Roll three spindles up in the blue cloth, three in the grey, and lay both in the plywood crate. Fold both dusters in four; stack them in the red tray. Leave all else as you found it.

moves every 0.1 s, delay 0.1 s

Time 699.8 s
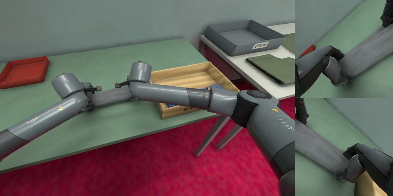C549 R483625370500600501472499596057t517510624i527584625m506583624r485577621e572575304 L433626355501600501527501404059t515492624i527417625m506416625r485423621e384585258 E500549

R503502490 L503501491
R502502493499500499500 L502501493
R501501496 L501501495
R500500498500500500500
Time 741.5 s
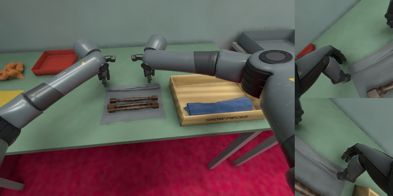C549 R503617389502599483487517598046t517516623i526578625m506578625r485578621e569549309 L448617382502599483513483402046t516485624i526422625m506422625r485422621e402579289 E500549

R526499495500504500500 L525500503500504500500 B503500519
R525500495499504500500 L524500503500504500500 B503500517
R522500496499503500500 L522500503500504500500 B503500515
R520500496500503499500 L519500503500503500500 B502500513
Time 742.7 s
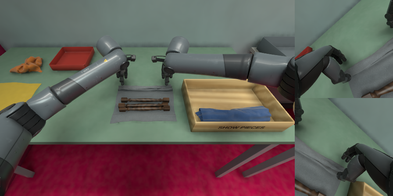C549 R524617385500599483499517599046t517516623i526578625m506578625r485578621e587547304 L469617385500599483500483401046t516485624i526422625m506422625r485422621e414580297 E500549

hold
hold
R500500499502500500500 L500500499502500500500
R500500497504500500500 L501500498504500500500
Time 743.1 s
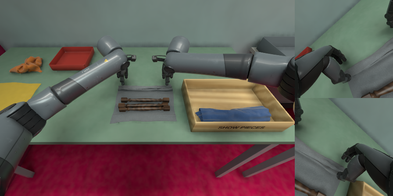C549 R525617385500598483500517598046t517516623i526578625m506578625r485578621e587547304 L469617385500599483500483401046t516485624i526422625m506422625r485422621e414580297 E500549

R499501495507500500500 L502501495506500500500
R499501494510500500500 L502501494509500500500
R499502492512500500500 L502501493513500500500
R498502491514500500500 L503502491514499500500
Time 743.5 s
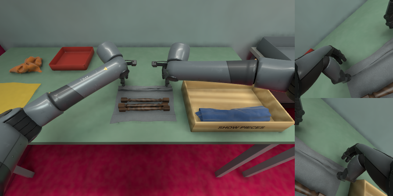C549 R525617384500600495500505600046t517516623i526578625m506578625r485578621e590548302 L470617384500600495500495400046t516485624i526422625m506422625r485422621e411582294 E500549

R497502491514500500500 L503503491514499500500
R498503491514500500500 L503503492515500500500
R498505492515500500500 L503505492515500500500
R499507493515500500500e508513493 L502507493514500500500
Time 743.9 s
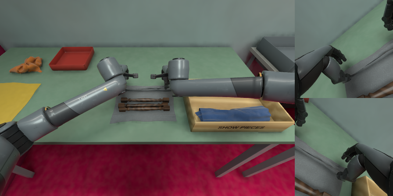C549 R524618381500599517500483599046t517516623i526578625m506578625r485578621e596552299 L471618381500598517500517402046t516485624i526422625m506422625r485422621e406588286 E500549

R499509494514500501500 L502509494513500500500
R499510495512500501500 L501510495512500500500
R500510497509500500500 L500511498510500500500
R500509499506500500500 L500510499507500500500
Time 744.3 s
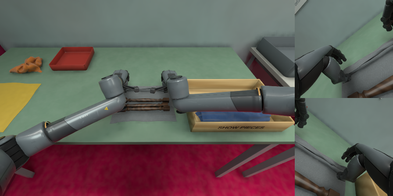C549 R523622379500593536500464593046t517516623i526578625m506578625r485578621e599559296 L472622379500593536500536407046t516485624i526422625m506422625r485422621e404594279 E500549

R500508500504500500500 L500508500504500500500
R500506501 L500506501e500501500
R501504501 L500504501e500499502
R500502501 L499502501
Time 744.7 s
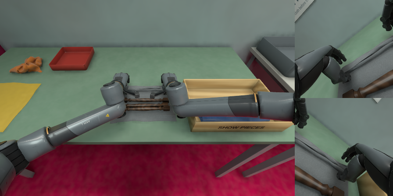C549 R523625379500591541500459591046t517516623i526578625m506578625r485578621e598562295 L472625379500591541500541409046t516485624i526422625m506422625r485422621e404596277 E500549

hold
hold
R500500500 L500500500
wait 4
R499500499
hold
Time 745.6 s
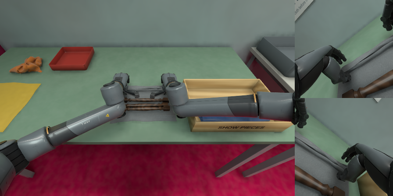C549 R523625379500591540500460591046t517516623i526578625m506578625r485578621e598563295 L472626379500591540500540409046t516485624i526422625m506422625r485422621e404596277 E500549

R500500500
hold
hold
R500500502 L500500502
R500500504 L500500504
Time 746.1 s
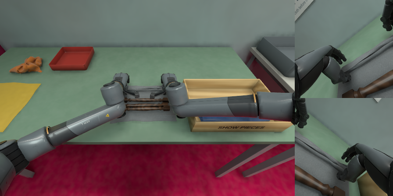C549 R523625379500591540500460591046t517516623i526578625m506578625r485578621e598563295 L472626379500591540500540409046t516485624i526422625m506422625r485422621e404596277 E500549

R500500507 L500500507
R500499510 L500499510
R500499513e494498505 L500499513
R500500515e494497505 L501500514
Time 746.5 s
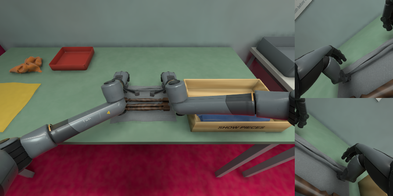C549 R523625383500591540500460591046t517516623i526578625m506578625r485578621e597563296 L472625383500591540500540409046t516485624i526422625m506422625r485422621e405596278 E500549

R500500515 L500501515
R500500515 L500500515
R500500515 L500499515
R500500515 L500499515
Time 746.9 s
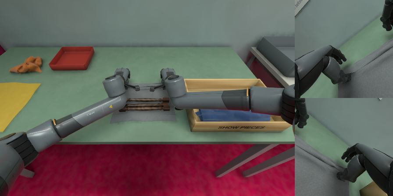C549 R523625390500591540500460591046t517516623i526578625m506578625r485578621e594562298 L472626390500592540500540408046t516485624i526422625m506422625r485422621e408595282 E500549

R500499515 L500499515
R500499515 L499500515
R500500515501500500500 L500500515501500500500e507495509
R500500515 L500500514
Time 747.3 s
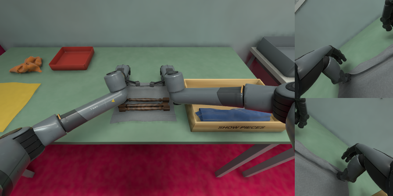C549 R523625397500591540500460591046t517516623i526578625m506578625r485578621e591563300 L472625397500591540500540409046t516485624i526422625m506422625r485422621e412594286 E500549

R500500513 L500500513
R500499511t500500501e493498504 L500500511
R500499508 L500499508
R500500505 L500500505
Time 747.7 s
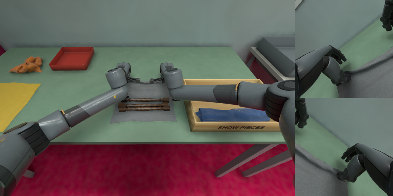C549 R523625402500591541500459591046t517515624i526578625m506578625r485578621e587564302 L472626402500591541500541409046t516485624i526422625m506422625r485422621e414592289 E500549

hold
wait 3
Rt500500499
R501501501 L499500500
hold
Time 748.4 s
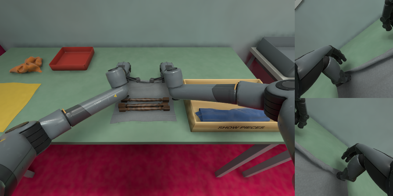C549 R523625403500591541500459591046t517516623i526578625m506578625r485578621e586564302 L472626403500591541500541409046t516485624i526422625m506422625r485422621e415592290 E500549

Rt500499500
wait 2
R500499499
R499499499
R499497497 L500500501
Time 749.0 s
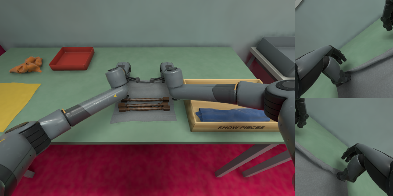C549 R523625403500591541500459591046t517515623i526578625m506578625r485578621e587564302 L472626403500591541500541409046t516485624i526422625m506422625r485422621e415592289 E500549

R498496495 L500500501500499500500
R498497494 L500500501
R498499493
R499500493
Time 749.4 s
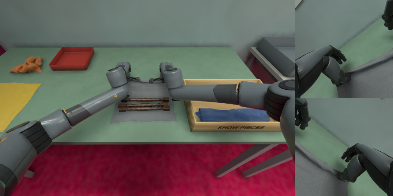C549 R522624401500591541500459591046t517515623i526578625m506578625r485578621e587563302 L472626403499591541501541409046t516485624i526422625m506422625r485422621e416592290 E500549

R499501494 L501500501
R499502496 Lt501499500
R500503498
R500503499
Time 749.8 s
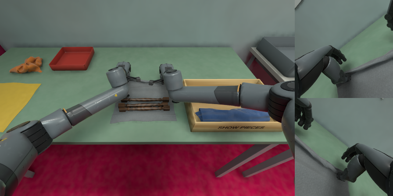C549 R522625399500591541500459591046t517515623i526578625m506578625r485578621e589564301 L472626404499591541501541409046t517484624i526422625m506422625r485422621e416592290 E500549

R500502500
L500500500
Lt500501500
hold
Rt500500501
Lt499501500
R500500501 L500500501
R500501503 L500500503
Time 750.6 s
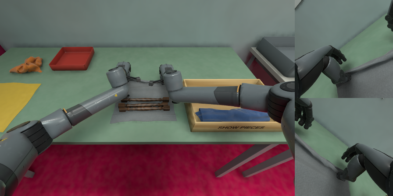C549 R522625399500591541500459591046t517516624i526578625m506578625r485578621e589564301 L472626404500591541501541409046t517484624i526422625m506422625r485422621e416592290 E500549

R500501507 L500500506
R500501510 L500500508
R500501512 L500500509
R500501513500500500500t501500499e492499504 L500500510
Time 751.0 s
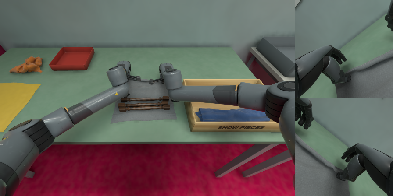C549 R522625401500591541500459591046t517515624i526578625m506578625r485578621e587564302 L472626406499591541501541409046t516485624i526422625m506422625r485422621e418591291 E500549

R500501514e491497505 L500500510
R500501514e491500504 L500500510
R500500513500500500500 L500500511499501500500
R500500513 L500500511t500499500
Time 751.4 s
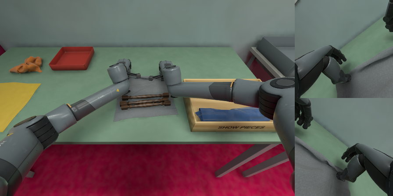C549 R522625407500591540500460591046t517516623i526578625m506578625r485578621e583564304 L472625410499591541501541409046t516485623i526422625m506422625r485422621e420590293 E500549

R500501514 L500500510
R500501514t499500500 L500501510
R500500512t499500501 L499500510
R500500510 L500500508
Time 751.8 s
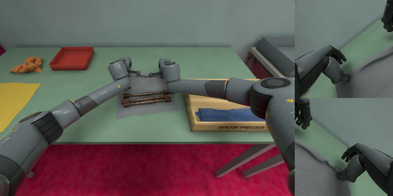C549 R522625413500592540500460592046t517516623i526578625m506578625r485578621e579565306 L472625415500592540500540408046t516484624i526422625m506422625r485422621e424588296 E500549

R500501507 L500501505
R500501504 L500500503
R500501502 L500500502t501501500
hold
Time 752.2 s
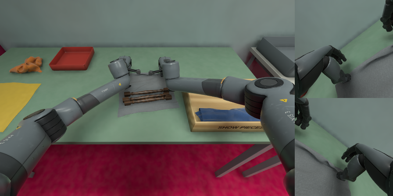C549 R522625416500592540500460592046t516515624i526578625m506578625r485578621e576565306 L472625417500592540500540408046t516484623i526422625m506422625r485422621e426587298 E500549

hold
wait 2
Rt500494499i500505500m500506500r499506500 L500500500t500506500i501495500m500494500r499494500
R500499500t500487499i501511500m500511500r499511500 L500498500t499513500i501489500m500489500r499489500
R500496500499500500500t501479499i501515500m500515500r499515500 L500496500499500499500t499521499i501485500m500485500r499485500
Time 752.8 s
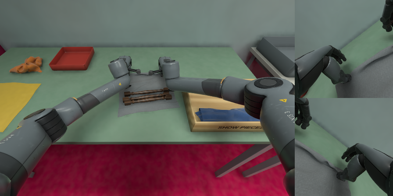C549 R522625416500592540500460592050t517514623i527581625m506581625r484582621e576566306 L472625417500592540500540408052t517487624i527419625m506419625r484418621e426587298 E500549

R500493499498500500500t501475498i502516500m500516500r499515500 L500493499t500526498i501485500m500484500r499484500
R501491498498500500500t501477497r499511500 L500491497498499500500t501522497i501489500
R500488497497499500500t500489498 L500488495496499500500t501509499
R501484495494499500500t499503501m500502500e505479502 L501484492494499500500t500495502m500498500e493488504
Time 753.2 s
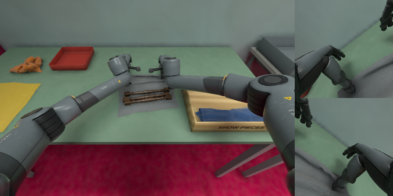C549 R522622415500593538500462593096t517486621i528599625m506599625r483599621e577563306 L472622416500593538501538407096t517515621i528401625m506401625r483401621e425586298 E500549

R502482492491498500500t499508503 L501482488491498500500t500492503
R503480490489498499500t500507502 L501480485489498500500
R504480488487497499500t500504501 L502480482487498499500t500497501
R504480487486497499500 L502480480486497499500
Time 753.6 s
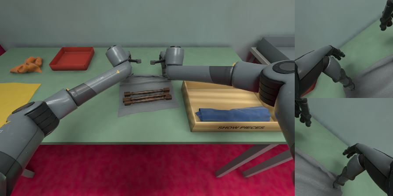C549 R523615411499597524497476597091t517492623i528599625m506600625r483600621e580554307 L472615410500597525504525403091t517508623i528400625m506400625r483400621e422582299 E500549

R504483485487497499500 L502482478486497500500
R504487483488497499500 L502486476487497500500
R505491481488497499500 L502490474488497499500
R505494480489497499500 L502495472489497499500
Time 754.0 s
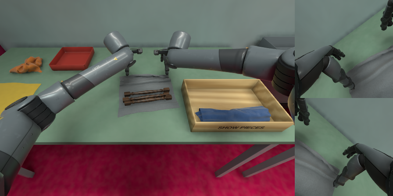C549 R525608403500600505492495600089t517494624i528599625m506600625r483600621e582544306 L473608400500600505509505401090t517507624i528400625m506400625r483400621e421577301 E500549

R505497480490497499500e506488496 L501498472490497499500
R504498481491497499500 L502499474491497500500e494499498
R505498484492498499500 L501498478492498500500
R503498489494498499500 L501498485494498500500
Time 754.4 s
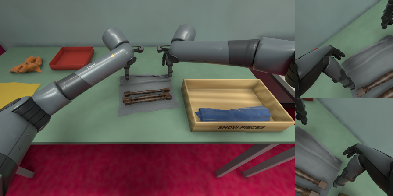C549 R527607394501600491487509599090t517494624i528599625m506600625r483600621e585539304 L474607388501600492513492401090t517507624i528400625m506400625r483400621e418578300 E500549

R502499493496499499500 L501500491496499499500
hold
L500500499499500500500
R500500500
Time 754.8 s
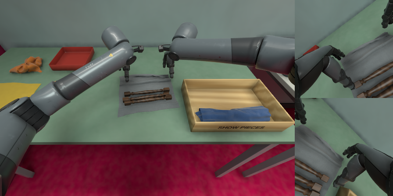C549 R528607392502599486486514598090t517494624i528599625m506600625r483600621e586538304 L474607384503599487514487402090t517507624i528400625m506400625r483400621e417578299 E500549

hold
R500500499t500497500i500503500m500503500r500503500 L500500499t500502500i500497500m500497500r500497500
R500501497 L500501497
R500503493501499500500 L499503493501499500500
R499506487502499501500 L500506486502499501500t500501500
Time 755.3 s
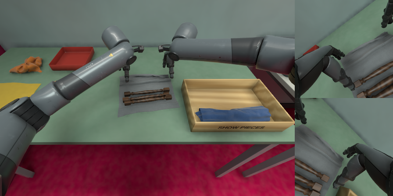C549 R528607391502599486486514598095t517491623i529603625m506602625r482602621e586538304 L474607383502599487514486402094t517509623i529398625m506398625r482398621e417578299 E500549

R498508481503499501500 L500509480503499501500
R498509477504499501500 L500511475504498501500
R498511475504498501500 L500512473504498501500
R498512476504498501500 L500513475504499501500
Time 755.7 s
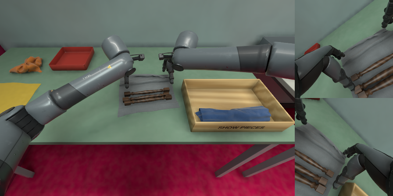C549 R527610384501600491485509598095t517491623i529603625m506603625r482603621e592539300 L474610376502600491516491402095t517509623i529399625m506397625r482397621e412582294 E500549

R498513479504499501500 L501514478504499501500
R499514482503499501500 L501514482503499501500
R499514486502499501500e507504495 L500514486502500501500
R500513491 L500513491502500500500e494504493
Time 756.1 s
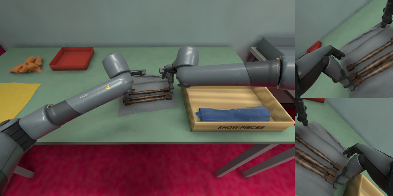C549 R526616375500600497482503598095t517491623i529603625m506603625r482603621e599541296 L474616366500600498518498402095t517510623i529399625m506397625r482397621e408588288 E500549

R499511494501500500500 L500512494
R500508495 L499508495
R500506497501500500500 L500505497
L500502499501500500500
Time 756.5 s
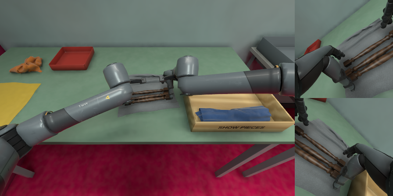C549 R526620372500600499482501598095t517491623i529603625m506603625r482603621e600543296 L474621363500600500518499402095t517510623i529399625m506397625r482397621e406589285 E500549

hold
hold
L500500500
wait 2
R500499499
hold
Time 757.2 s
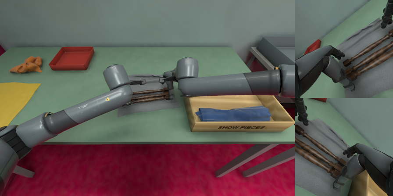C549 R526621372500600500482500598095t517491623i529603625m506603625r482603621e600544296 L474622363500600500518500402095t517510623i529399625m506397625r482397621e405590285 E500549

hold
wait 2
R500501500 L500501500
R500502500 L500502500
R500503500 L500503500
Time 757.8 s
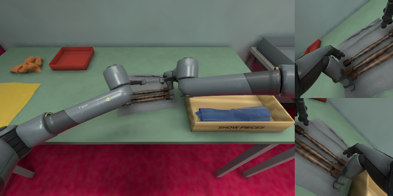C549 R526621371500600500482500598095t517491623i529603625m506603625r482603621e600544295 L474622363500600500518500402095t517510623i529399625m506397625r482397621e405590285 E500549

R500504500 L500503500
R500504500 L500504499
R500505500 L500505499
R500505500 L500505500
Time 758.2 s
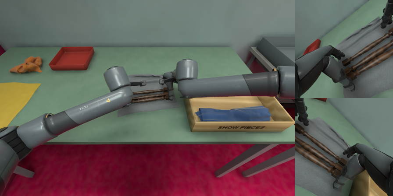C549 R526623371500600500482500598095t517491623i529603625m506603625r482603621e600544296 L474624362500600500518500402095t517510623i529399625m506397625r482397621e406590284 E500549

R501505500 L500505500499500501500
R501504500 L500504500
R500505500 L500504500
R499505500 L500505500
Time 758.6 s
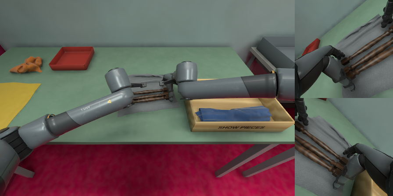C549 R526625371500600500482500598095t517491623i529603625m506603625r482603621e600546296 L474625363499600500518500402095t517510623i529399625m506397625r482397621e406591284 E500549

R500505500 L500505500
R500504500 L500504500
R500503499 L500503500
hold
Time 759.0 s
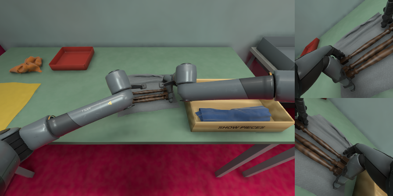C549 R526627372500600500482500598095t517491623i529603625m506603625r482603621e599547296 L474628363499600499518500402095t517510623i529399625m506397625r482397621e406591284 E500549

R500501500
L500500499
hold
L500500500
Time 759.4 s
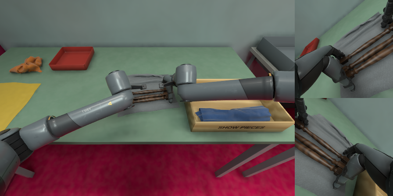C549 R526628371500600500482500598095t517491623i529603625m506603625r482603621e599548296 L474628362499600499518500402095t517510623i529399625m506397625r482397621e406592283 E500549

hold
Rt500505501i499494500m500495500r500496500 Lt500494501i500504500m500505500r500505500
Rt500511501i499489500m500489500r501490500 Lt500489501i499509500m500511500r501511500
Ri499489500m500489500r501489500 Lt500489500i499509499m500512500r501511500
Rt500507500i499490500m500489500r501490499 Lm500512500r501511500
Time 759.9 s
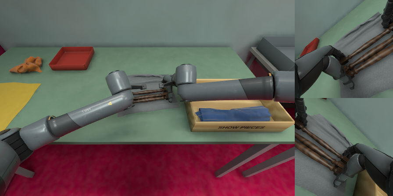C549 R526628372500600500482500598080t517497624i528593625m506595625r483595621e599548296 L474628362499600499518500402080t517503624i528407627m506405625r483405621e406592283 E500549

Ri499489500m500488500r501489500 Li500505499m500512500r501511500
Rt500499499i499491500m500490500r501490500 Lt500496499i499510500m500505500r501510500
Rt500495499i500499500m500499500 Lt500490500i500505500m500505500r500505500
Rt500497499i500499500m500498500r500499500 Lt500495500i500504500m500503500r500503500
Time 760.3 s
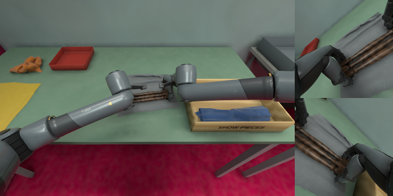C549 R526627372500600500482500598063t517502624i527582625m506582625r484582621e599548296 L474628362499600500518500402062t517495624i527416625m506417625r484418621e406592283 E500549

Rt500505500i500498500r500499500 Lt500496500i500503500r500501500
Rt500509500 Lt500499500i500502500m500501500r500504500
Rt500510500 Lt500494500i500503500m500502499
Rt500509500 Lt500490500i500504500m500503499
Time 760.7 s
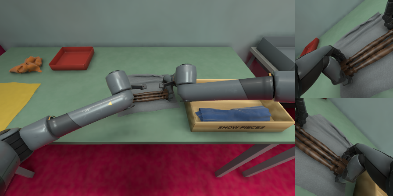C549 R526627372500600500482500598059t517505624i527581625m506581625r484581621e599548296 L474628362499600500518500402058t517493624i527418625m506418625r485421621e406592283 E500549

Rt500499500i500497500m500498500r501494500
Rt500502500i500494499m500496499 Lt500489499i500507499m500505499r500502500
Rt501506500i499492499m500495499 Lm500506499
Rt500508500i500494499m500497499 Lt501490499
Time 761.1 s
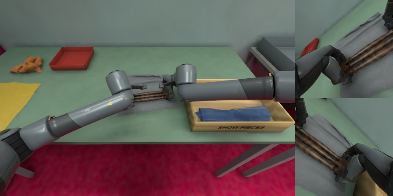C549 R526627372500600500482500598057t517505624i526579625m506579625r485576621e599548296 L474628362499600499518500402056t517491624i527419625m506418624r485424621e406592283 E500549

Rt500510500i500494500m500497500r500497500
Rt500510500i499493500m500496500 Li500505500m500505500
Lt501489500
Rm500496499
